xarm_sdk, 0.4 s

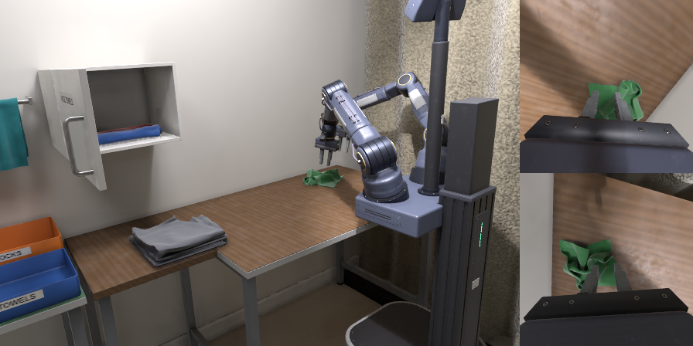R 618 -226 164, 14 4 -99, -93 -34 -14, 28. L 570 -47 138, 14 5 -99, 92 36 14, 28. Base. Camera -810 1303 665, 79 -55 -28, -58 -81 -6
right.set_servo_cartesian([617.6, -225.5, 164.4, -171.9, -0.4, -70.2])
right.set_gripper_position(216)
left.set_servo_cartesian([570.3, -46.6, 138.0, 171.8, 0.4, 111.6])
left.set_gripper_position(216)
base.move(0.0, 0.0, 0.0)

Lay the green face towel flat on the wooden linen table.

right.set_servo_cartesian([631.3, -254.6, 110.4, -176.3, 0.0, -65.1])
left.set_servo_cartesian([564.0, -87.9, 81.7, 176.7, -0.2, 117.7])
base.move(0.0, -0.1, 0.0)
